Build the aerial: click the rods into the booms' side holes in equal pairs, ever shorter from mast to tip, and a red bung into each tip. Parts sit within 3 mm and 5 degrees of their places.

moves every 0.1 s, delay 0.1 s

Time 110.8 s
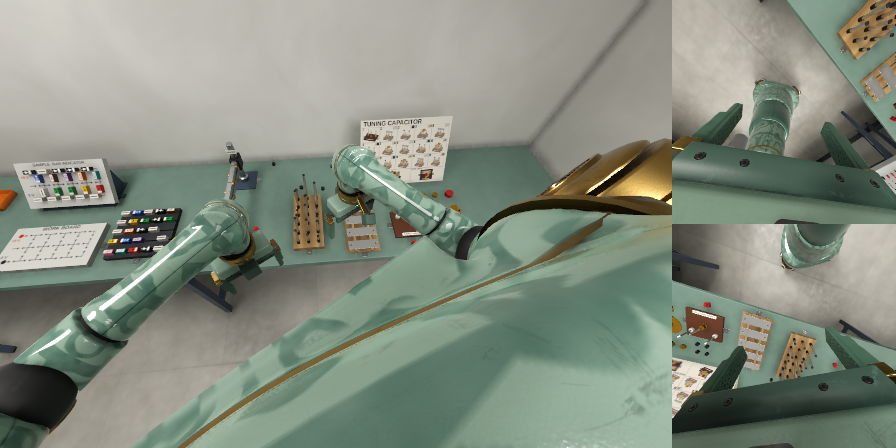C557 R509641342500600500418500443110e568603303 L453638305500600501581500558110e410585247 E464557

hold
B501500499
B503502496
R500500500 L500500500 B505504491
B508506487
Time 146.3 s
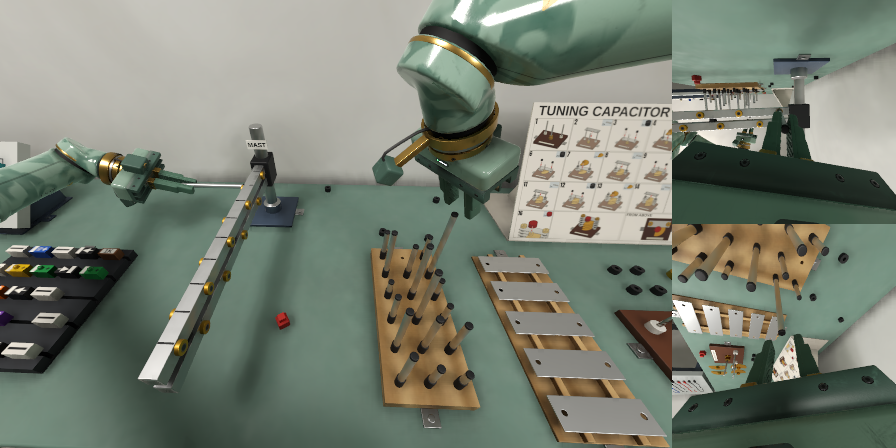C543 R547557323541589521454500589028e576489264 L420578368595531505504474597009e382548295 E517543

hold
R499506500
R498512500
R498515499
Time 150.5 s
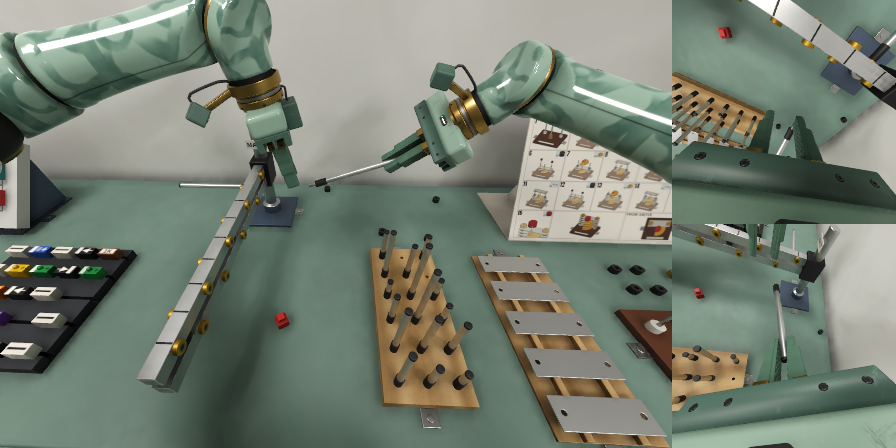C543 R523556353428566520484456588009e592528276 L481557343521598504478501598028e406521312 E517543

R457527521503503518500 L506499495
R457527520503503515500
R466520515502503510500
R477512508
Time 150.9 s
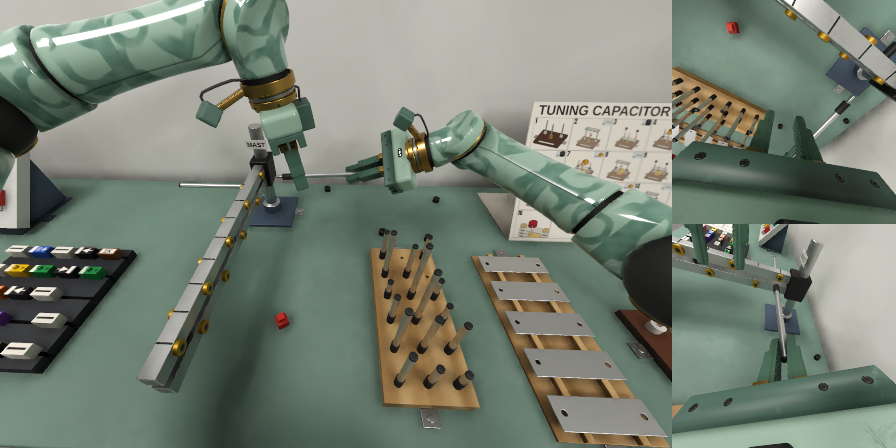C543 R505569363414543526501450587009e581546281 L485557341518598504474501597028e410519313 E517543

R488505503501500501500
R496502500
L500500499
hold
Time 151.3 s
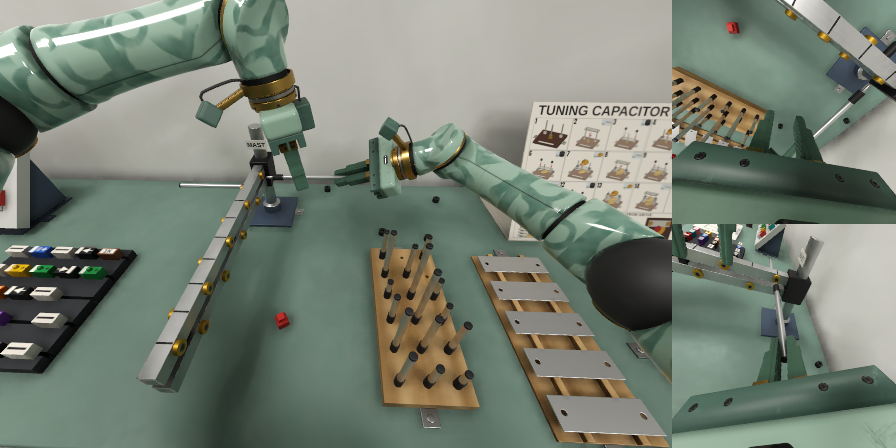C543 R500571365413541527503450586009e575549283 L485557341518598503474501597028e410520313 E517543

hold
hold
R498498500500500501500
R497498500500501502500
hold
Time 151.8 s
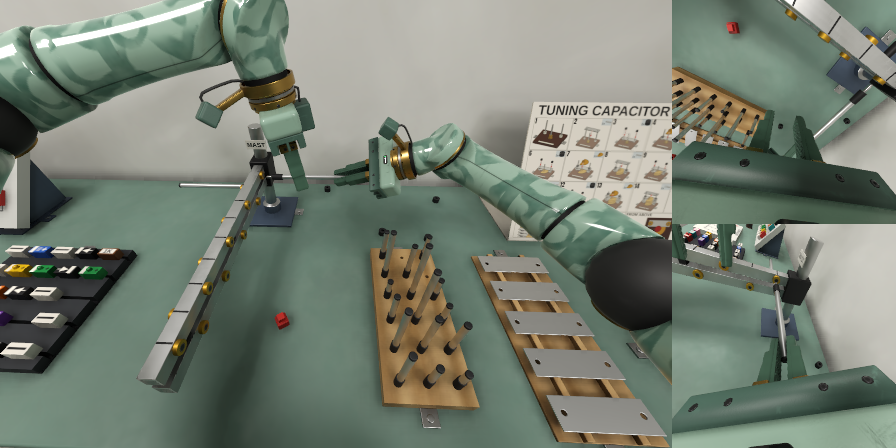C543 R500571365413541527503450586009e575549283 L485557341518598503475501597028e410520313 E517543

R498499499
R494499499
R489499500
R486499500
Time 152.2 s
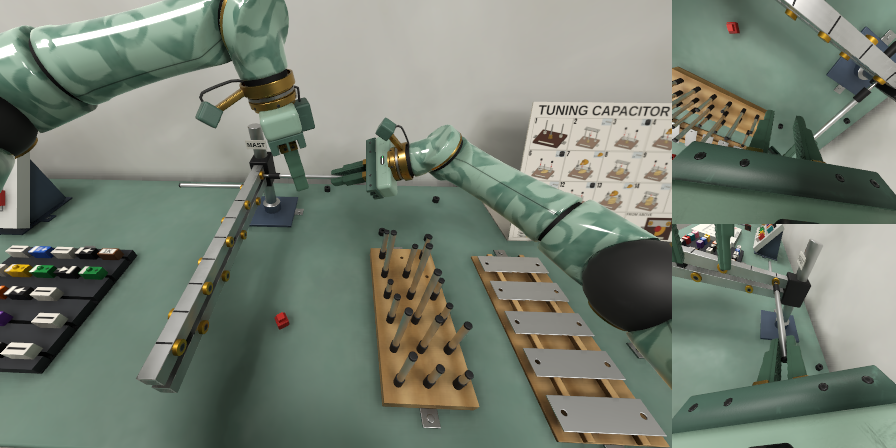C543 R499571365412540528504450586009e575550283 L485557341518598503474501597028e410520313 E517543

R486499500
R487499500
R485499499
R485499499
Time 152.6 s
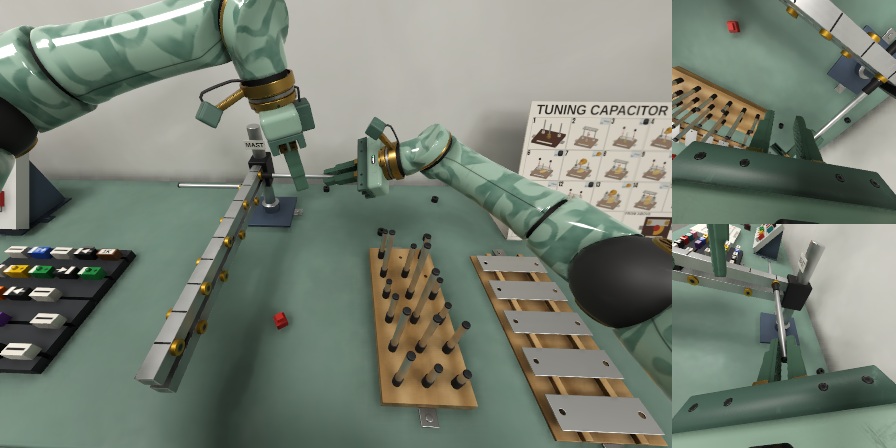C543 R494571365413540527504450586009e571550284 L485557341518598504475501597028e409520313 E517543

R487499499 L497499500500500500500
R495499499
R502499499
R503499499 L498500499
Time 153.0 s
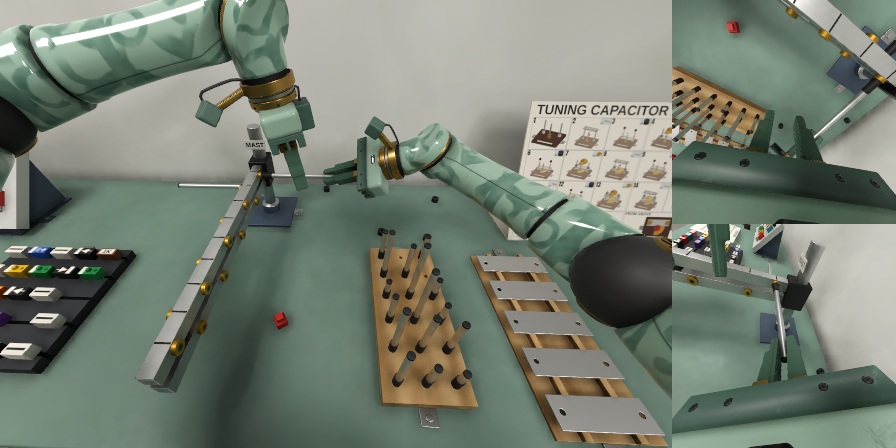C543 R495570365413540528504450586009e571549283 L485557341518598504475501597028e410519313 E517543

hold
hold
hold
R501499499501500501519
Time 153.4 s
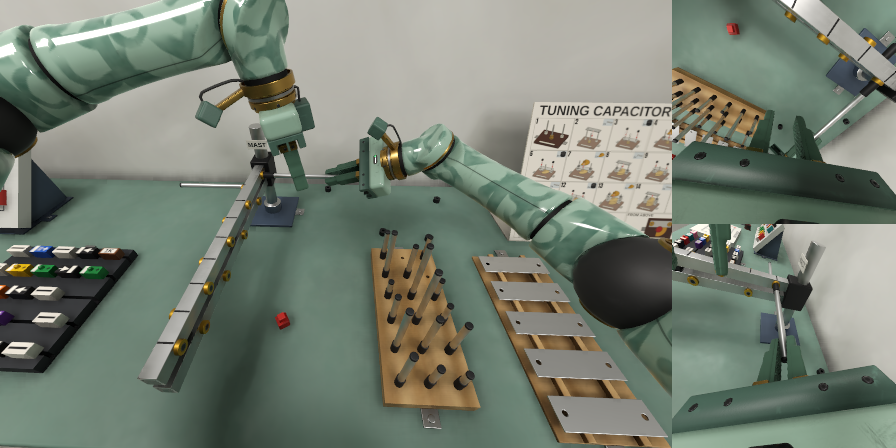C543 R496571365413540528504450586009e573550283 L485557341518598503475501597028e410520313 E517543

R501499499
hold
R499500499500499500500
R501499498
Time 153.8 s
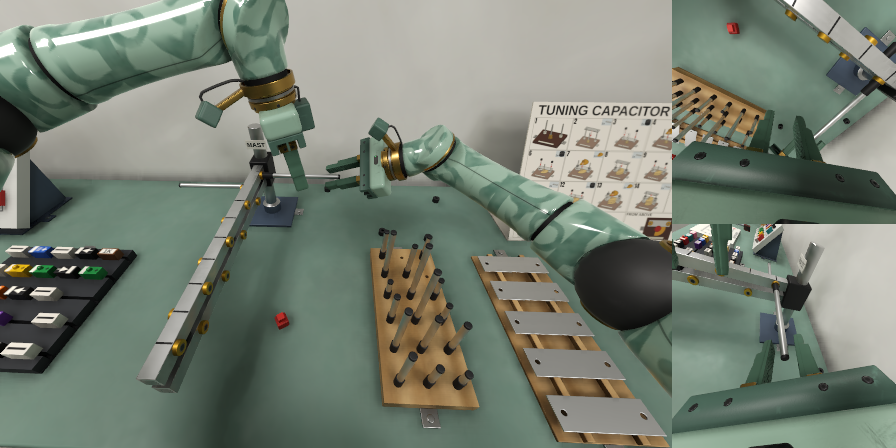C543 R496570365412539528505449586028e573550283 L485557341518598503475501597028e410520313 E517543

R507494496
R516488492
R527484483500501497500e538486490
R537484476500501493500
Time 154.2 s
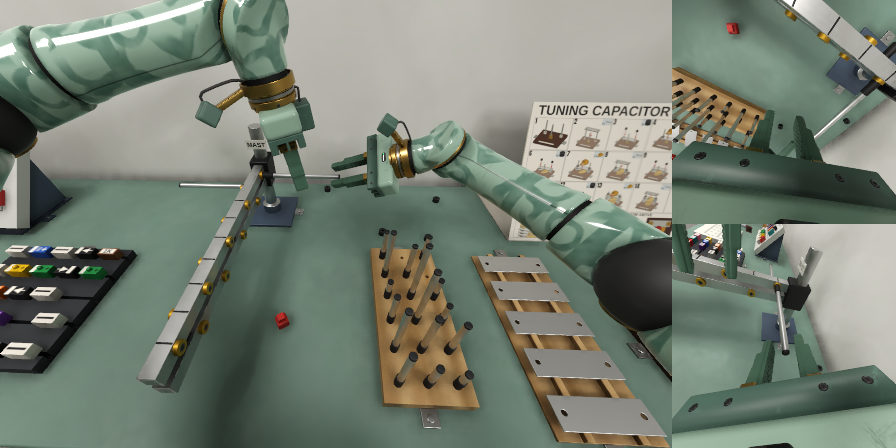C543 R500568363413540528504449586028e577549282 L485557341518598503475501597028e410520313 E517543

R542488470500502488500
R543494468499503483500
R543497466499503481500 L502499497
R543498464498503481500 L506500492499499502500
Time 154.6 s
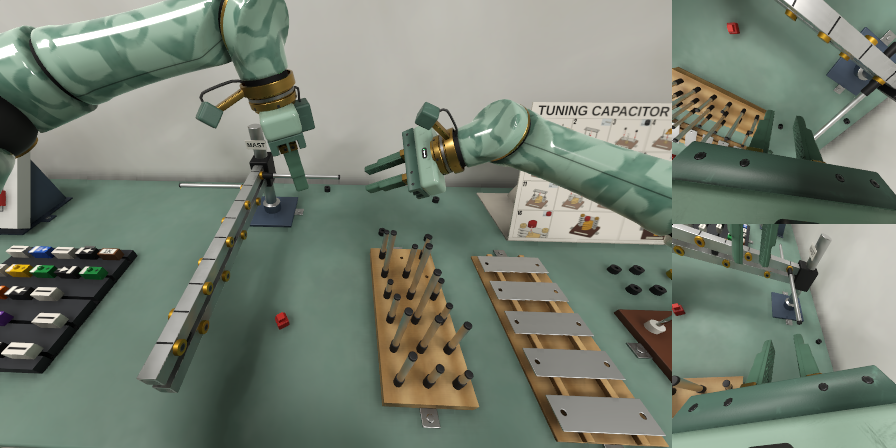C543 R515564352421553531499449586028e597539274 L485557341518598503475501597028e410520313 E517543

R544498462497504481500 L515502481496496507500
R545498461497504481500 L524505471493493512500
R545498460497504481500 L531506467492492515500
R544498459496504481500e519469467 L534506467491492517500
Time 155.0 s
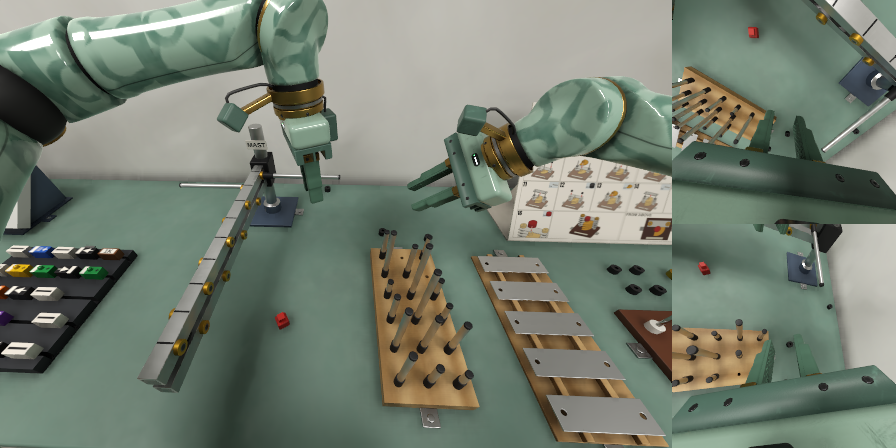C543 R536563335443575533490453588028e611525261 L493559332506600497467505594028e418517316 E517543

R543497458495504482500e516470467 L538504469492493517500
R542496457494504482500 L542503470494494517500
R542496456494504482500 L545502471495495517500
R541495456493504483500 L547501473496497517500
